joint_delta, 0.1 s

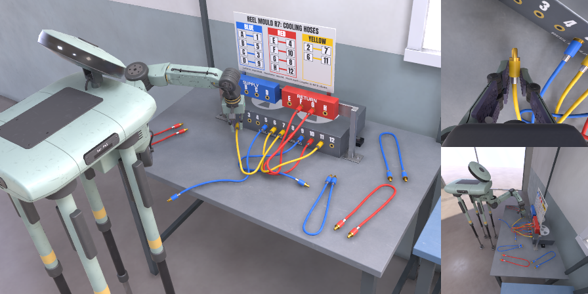R joints -44 105 84 116 -95 -91 -102, 682 -96 92, 18 10 -98, 48 -88 0, 16. Torso joints 615. Base. Camera -596 -1095 1210, 61 52 -60, 59 -80 -11

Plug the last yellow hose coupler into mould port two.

R467486483504505504620484 B500500500
